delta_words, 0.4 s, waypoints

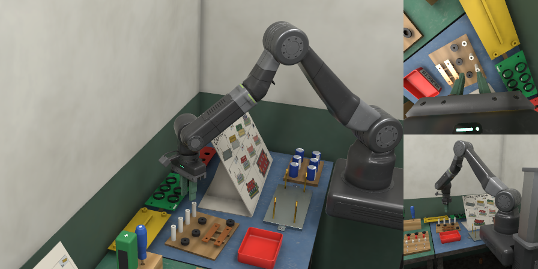R -29 848 1337, 0 100 0, -68 1 73, 28. Base. Camera 1766, 1 43 90, 100 -2 0

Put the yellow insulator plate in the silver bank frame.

R left 110 down 39 near 17 ccw 27 B500500500
